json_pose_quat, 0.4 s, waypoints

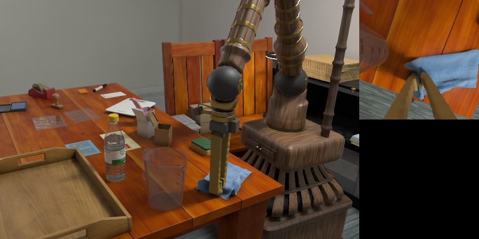R 701 455 783, 0 0 -100, -83 -55 0, 4. Camera 1227 1236 1350, -42 -84 -36, -90 44 3
{"arm": {"position": [0.701, 0.455, 0.783], "rotation": [0.002, -0.881, 0.473, 0.000], "gripper": 0.004}}

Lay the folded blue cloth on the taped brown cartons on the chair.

{"arm": {"position": [0.679, 0.441, 0.925], "rotation": [-0.001, -0.881, 0.473, 0.002], "gripper": 0.005}}
